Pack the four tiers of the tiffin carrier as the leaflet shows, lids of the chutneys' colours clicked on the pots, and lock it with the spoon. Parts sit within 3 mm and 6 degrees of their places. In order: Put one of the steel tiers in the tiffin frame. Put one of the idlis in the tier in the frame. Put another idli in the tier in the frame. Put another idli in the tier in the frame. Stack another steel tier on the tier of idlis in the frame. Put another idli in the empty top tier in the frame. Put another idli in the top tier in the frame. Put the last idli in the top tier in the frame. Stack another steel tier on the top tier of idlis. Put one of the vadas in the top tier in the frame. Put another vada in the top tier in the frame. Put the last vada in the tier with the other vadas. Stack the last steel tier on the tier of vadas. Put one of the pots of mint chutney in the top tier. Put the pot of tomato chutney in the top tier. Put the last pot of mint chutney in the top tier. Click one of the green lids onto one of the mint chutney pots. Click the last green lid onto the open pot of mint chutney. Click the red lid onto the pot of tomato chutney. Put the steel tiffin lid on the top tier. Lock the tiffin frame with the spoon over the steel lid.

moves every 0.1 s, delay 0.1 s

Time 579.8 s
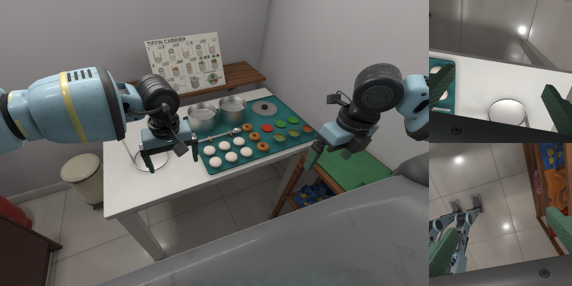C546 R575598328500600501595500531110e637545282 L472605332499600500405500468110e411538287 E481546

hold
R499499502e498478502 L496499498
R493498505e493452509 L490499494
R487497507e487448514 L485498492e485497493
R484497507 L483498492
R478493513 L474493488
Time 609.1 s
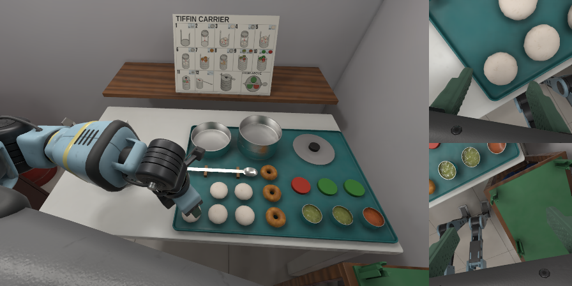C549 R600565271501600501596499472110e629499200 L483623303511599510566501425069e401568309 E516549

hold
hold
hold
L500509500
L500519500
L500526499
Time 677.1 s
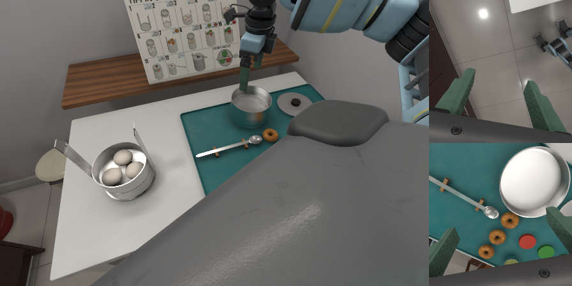C554 R527583371500600500545500589110e595537336 L392564231500600499599500484063e378534161 E461554

R500540501500500500460
R499542501500500501460
R499535500501500501460
R500522500501500501463
R500510500
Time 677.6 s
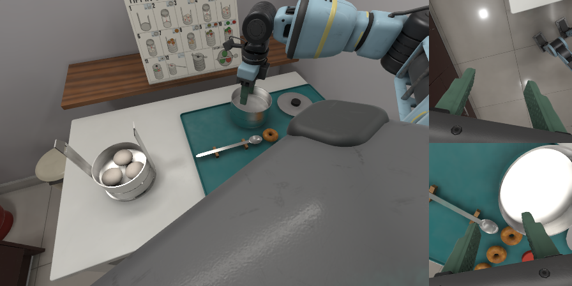C554 R527602371499600501545500589046e596542336 L392564231500600499599500484063e378534160 E461554

hold
hold
R500500500
R500502500
R500513500e498498501
R500524500e497502501
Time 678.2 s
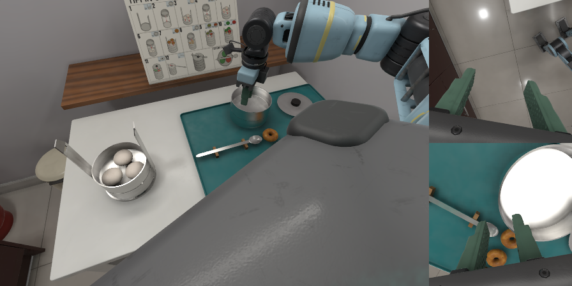C554 R527605371498600501545500589030e596543336 L392564231500600499599500484063e378534161 E461554

R500531500
R500534499
R500529499
R500520500
R500510500
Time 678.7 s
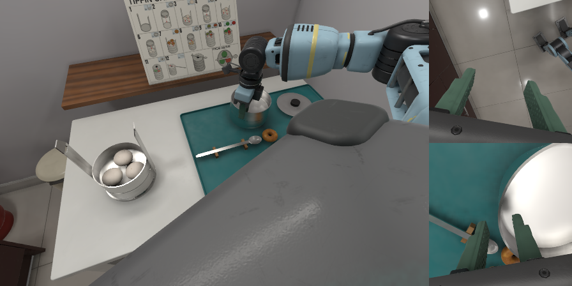C554 R527621371499600501545500589030e594547337 L392564232500600499599500484063e378534161 E461554

hold
hold
R500500500500500500470
hold
hold
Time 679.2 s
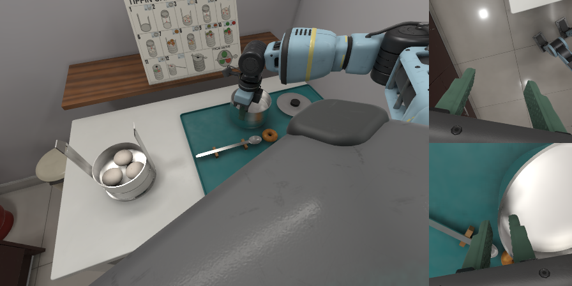C554 R527622371498600501545500589015e594548337 L392564232500600499599500484063e378534161 E461554

hold
hold
hold
R499485499500498500500
R496471497500495500500
R487462490500493500500
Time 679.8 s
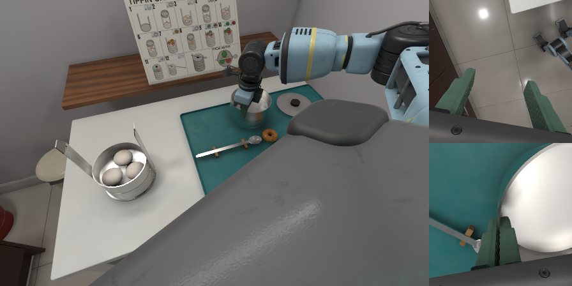C554 R527620371498600501544500590002e594547337 L392564232500600499599500484063e377534160 E461554

R476461481500491499500
R467463475500490499500e483489509
R463468471500490500500e478489510
R462471470500490500500e473491511
R462472470500490500500e469491511
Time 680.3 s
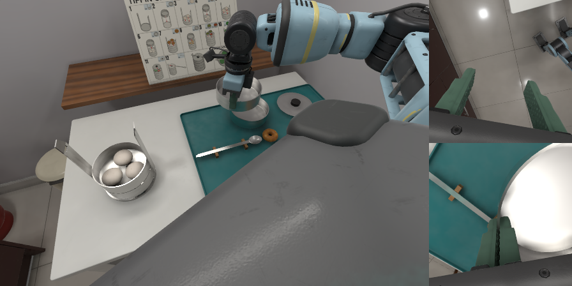C554 R515602362499600500531500595002e588542340 L392564232500600499599500484063e378534160 E461554

R462473470500490500500e467491510
R461470470500491500500e466488508
R462472470500491500500e462487507
R461473470500490500500e461488506
R462475469500490500500e457487503
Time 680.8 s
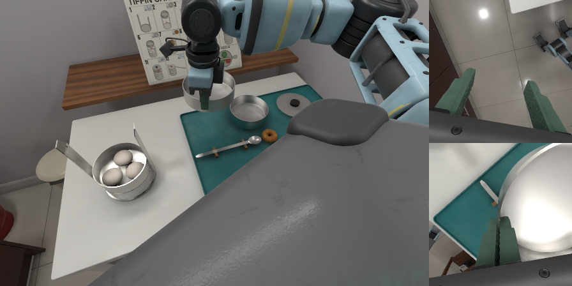C554 R492586345498600500511500599002e570537345 L392565232500600499599500484063e377534161 E461554

R460474469500490501500
R459480468500490501500
R458488466500491500500
R456491466501491500500e451491492
R456496465501490500500e449492488
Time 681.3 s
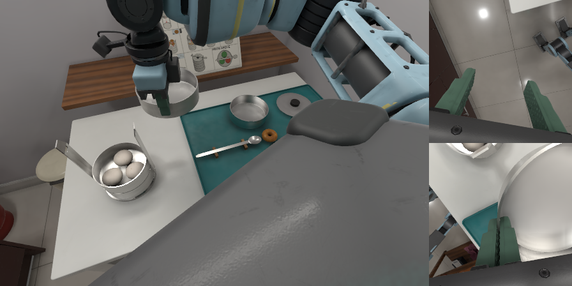C554 R470575327499600499493501600002e545531345 L392565232500600499599500484063e377534161 E461554

R456499465500490500500e450496485
R456499466500490501500e452498482
R459500467500491501500e456497480
R463500470500492501500
R472499478500494501500
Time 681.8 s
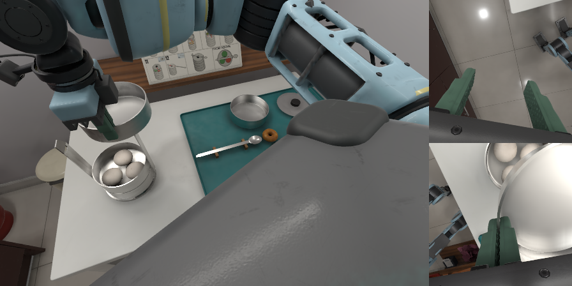C554 R447574309499600499475501597002e519528336 L392564232500600499599500484063e378534161 E461554

R482499486500496501500
R491499494
R497500498
R500500500501500500500
hold
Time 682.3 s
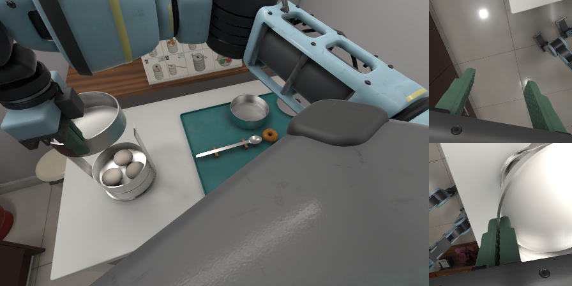C554 R438573302498600499469501595002e510528331 L392564232500600499599500484063e378534161 E461554

R500501500
R500510501
R501521501501500500500
R501528501
R500532500
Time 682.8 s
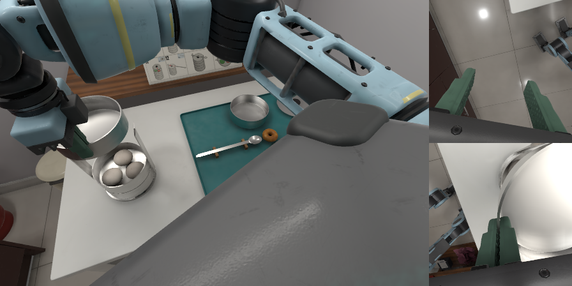C554 R438578302499600500469500595002e510530331 L392564232500600499599500484063e378534161 E461554

R500538500e501518502
R500544500e500520501
R500545500e500522500
R500542500e499522499
R500532500e500517499
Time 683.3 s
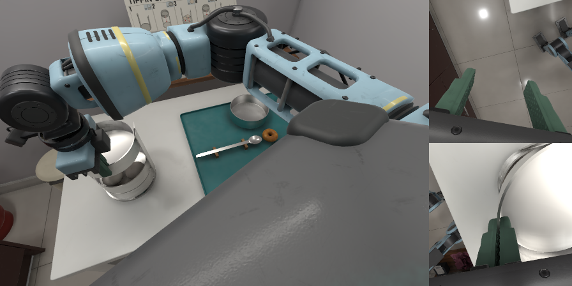C554 R438600302499600500469500595002e510541332 L392564232500600499599500484063e378534161 E461554

R500522500e500512499
R499513500e500506499
R500509500
R500504500
R500502500500500500522
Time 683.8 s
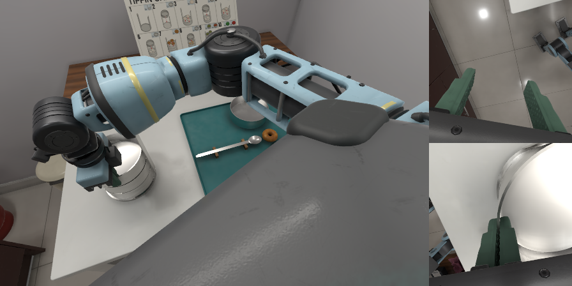C554 R438611302499600500469500595002e509548332 L392564232500600499599500484063e378534161 E461554

hold
hold
hold
hold
hold
R500485500
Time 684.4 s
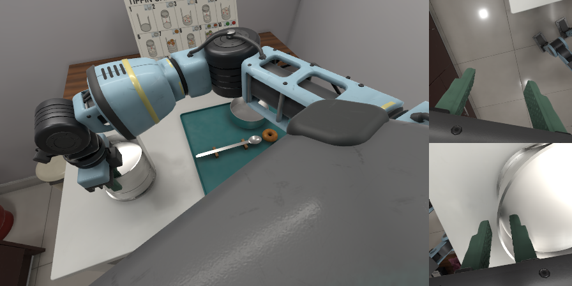C554 R438612302499600500469500595024e509548331 L392564232500600499599500484063e378534161 E461554

R500469500
R500455500
R501448501e502471502
R504445502e504468502
R510448505500501500540
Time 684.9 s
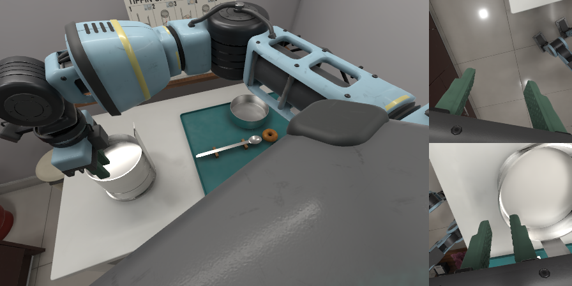C554 R438591303498600500469500595024e510539332 L392564232500600499599500484063e378534160 E461554

R525462513500503499540
R540479521500506497540
R548494525500507497527
R551505526500507497500e547502520
R550514526500508497500e550506518
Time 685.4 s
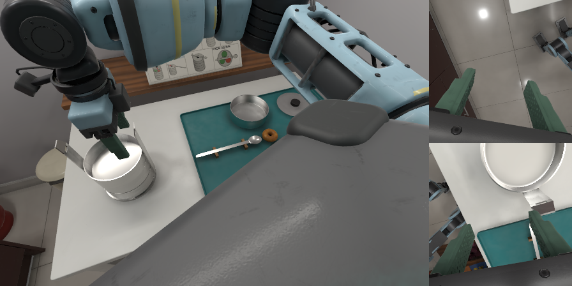C554 R456578311501600500477500597069e524530339 L392564232500600499599500484063e378534160 E461554

R549517525500508497500e549508514
R549520525499508497500e550511511
R548520524499508497500e549510507
R548521524500508496500e548510504
R547520524501508497500e547509500
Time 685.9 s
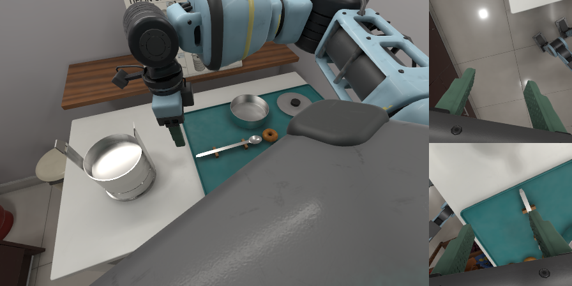C554 R483587325505600499492501600069e551535346 L392564232500600500599500484063e377534160 E461554

R548522524500508497500e547510497
R547520525500507497500
R548521524500507497500
R547520524500508497500
R547520524500508497500
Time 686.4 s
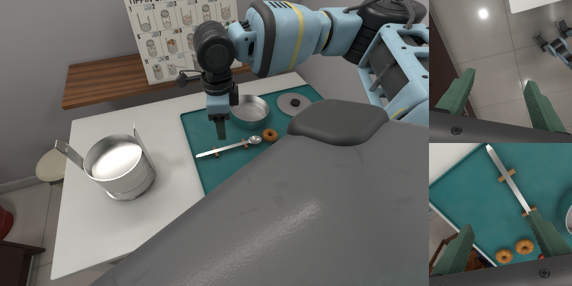C554 R508599337510599498506501600069e577540344 L392564232500600499599500484063e378534160 E461554

R547520525500508497500
R547520524500508497500
R547521524500508497500
R547521524501508497500
R547521524501508497500
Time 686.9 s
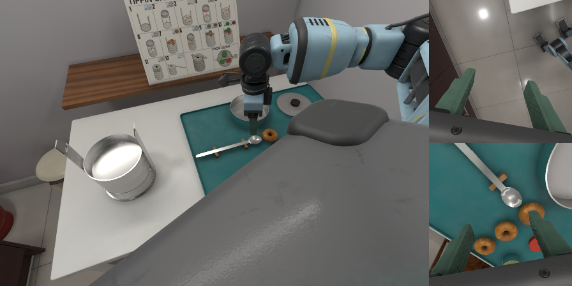C554 R534610351515599496521501598069e598544335 L392564232500600499599500484063e378534161 E461554

R542523521500507498500
R536525518500506498500
R522524512501505498500
R510519505501503499500
R502510501
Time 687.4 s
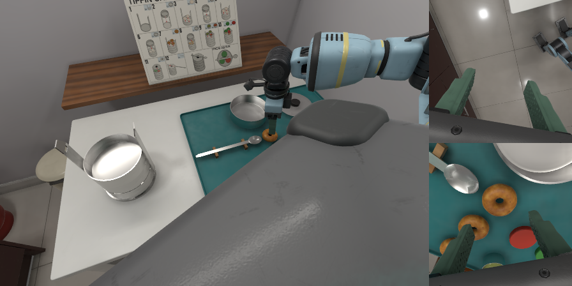C554 R552622359518598494532499595069e607545328 L392564232500600499599500484063e377534161 E461554

R500503500500501500500
hold
hold
R500509500
R500519500e493502505
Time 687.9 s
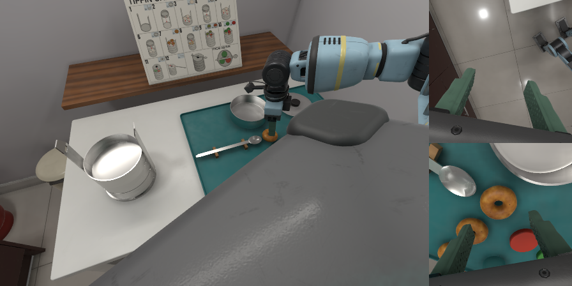C554 R552624360518598494533499594069e607546329 L392564232500600499599500484063e377534161 E461554

R500526500
R499526501
R500522500
R500514500
R500507500
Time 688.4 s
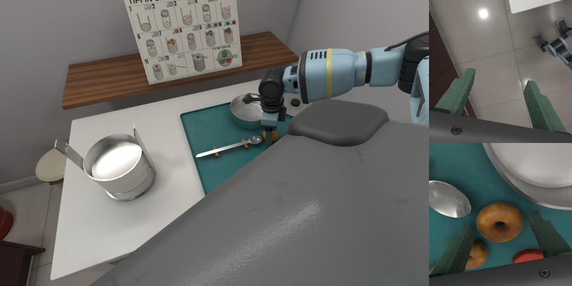C554 R553636360518598494533499594069e604548331 L392564232500600499599500484063e378534160 E461554

hold
hold
R500500500500500500483
hold
hold
hold
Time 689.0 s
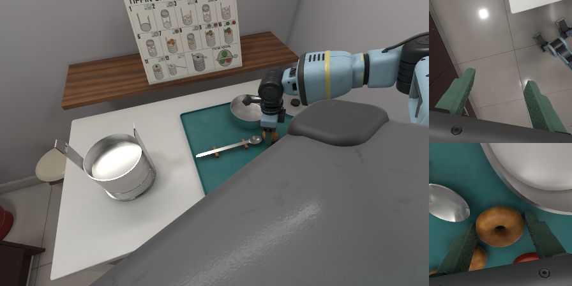C554 R552637360518598494533499594057e603548331 L392564232500600499599500484063e378534161 E461554

hold
hold
R499486499500499500500
R496471498
R485463495500499500500
R473463489
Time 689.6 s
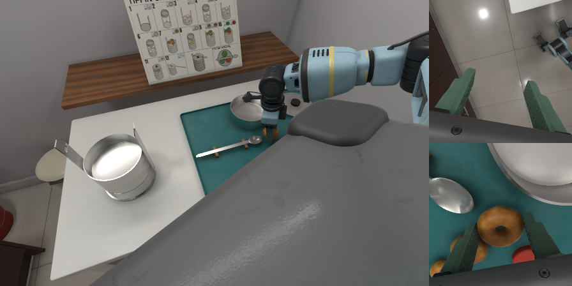C554 R552633359518598494533499595055e605547330 L392564232500600499599500484063e378534160 E461554

R462466486500498500500
R457470484e474493516
R456473483499499499500
R456473483499499499500
R455474482500498500500
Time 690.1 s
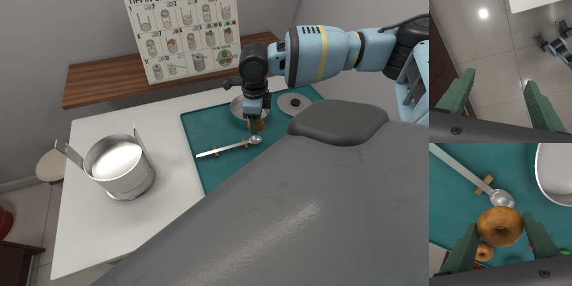C554 R532614352519598495530499595055e595544337 L392564232500600499599500484063e378534161 E461554

R455473483
R456473483500498500500
R456474483
R455474483499499500500e456488509
R455473483499499500500e455486506
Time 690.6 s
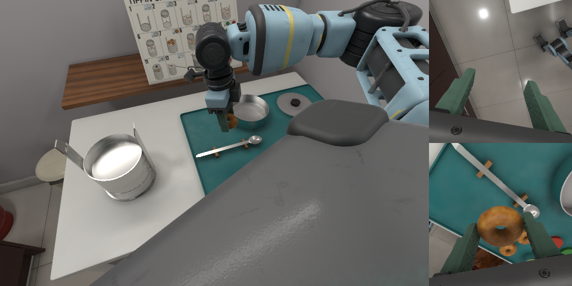C554 R508599343519598496527499596055e574541344 L392564232500600499599500484063e378534161 E461554

R455473482500498500500e454486503
R455474482
R455475482500498500500
R454476483
R453480482500499501500
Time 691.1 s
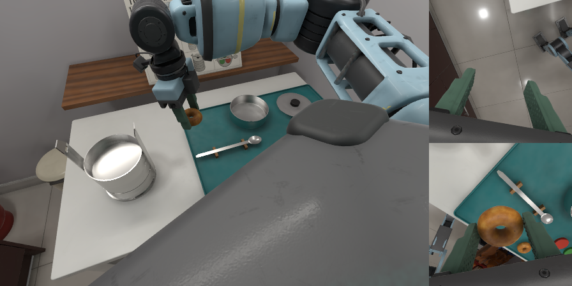C554 R483586334519598495525500597055e549534346 L392565232500600499599500484063e377534161 E461554

R452486481500499501500e452483487
R450491480500498500500e450480482
R449495481500498500500e450489479
R452498481e454498478
R457500483500499501500e458499477
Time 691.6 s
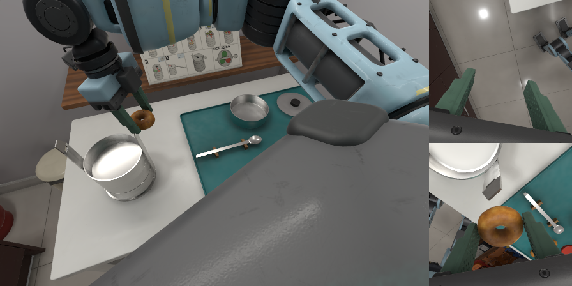C554 R457578324520598496522500598055e522527338 L392564232500600499599500484063e378534161 E461554

R468500488
R479500492500499501500
R490501497
hold
hold
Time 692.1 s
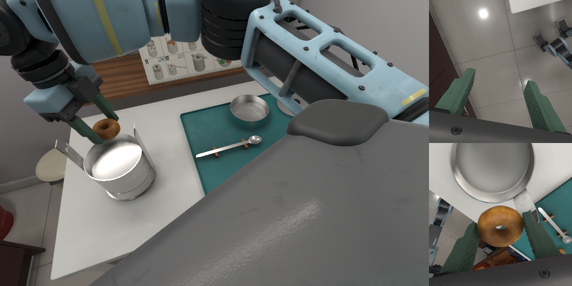C554 R442578318519598495520500598055e508527329 L392564232500600499599500484063e378534161 E461554

hold
hold
R500514500
R500530500
R500544500
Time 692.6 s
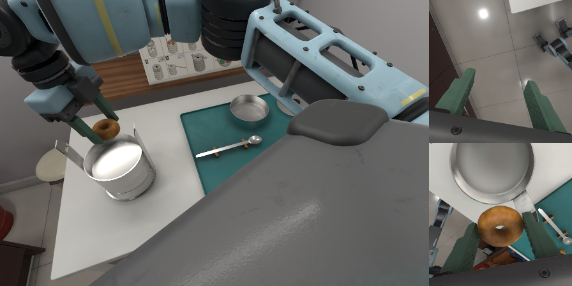C554 R442580318519598496520500598055e508528330 L392564232500600499599500484063e377534161 E461554

R500550500e500524502
R500553500e498525500
R500549500e498525499
R500538500e498520498
R500527500
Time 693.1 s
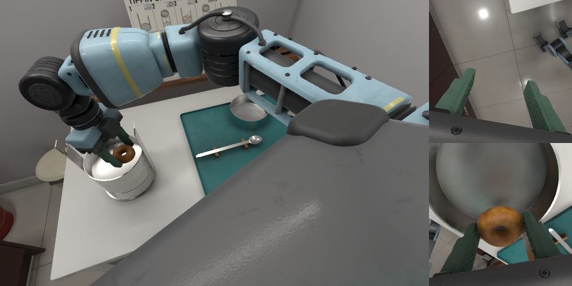C554 R442606318519598495521501598055e507541330 L392564232500600499599500484063e378534161 E461554

R500517500
R500511500
R500505500
R500502500500500500508
hold
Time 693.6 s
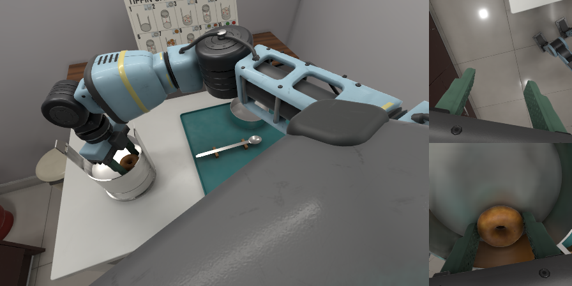C554 R441615318519598496521500598055e506547329 L392564232500600499599500484063e378534161 E461554

hold
hold
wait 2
R500486500
R500470500
R500455500
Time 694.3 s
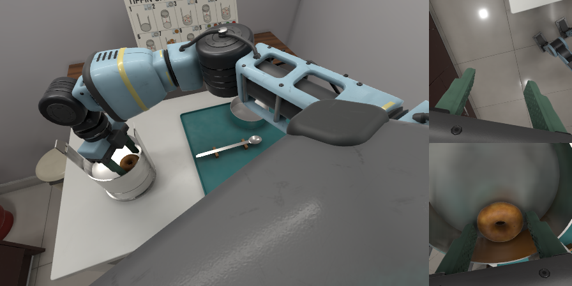C554 R442611318519598496520500598063e506546329 L392564232500600499599500484063e378534160 E461554

R501448500e502470502
R500444500e502467500
R502445501500500500506
R514453503500501500500
R528466506500502499500
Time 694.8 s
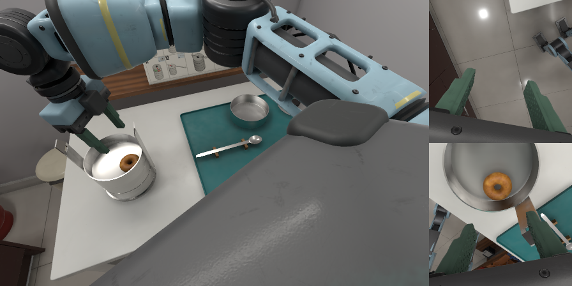C554 R443583318518598496521500598069e508531331 L392564232500600499599500484063e378534161 E461554

R540489509500503499500
R548508511500504500500e546502524
R552519511500505500500e550507523
R552520511500505499500e551508519
R552521511499505499500e550510515
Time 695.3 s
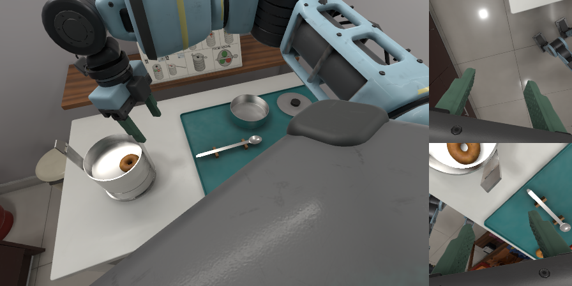C554 R466582323518598495527500596069e529528341 L392564232500600499599500484063e378534160 E461554

R552520511499505499500e553510512
R551520510500505500500e552510508
R552520511500505500500e553510504
R551519511500505500500
R551519511500505499500
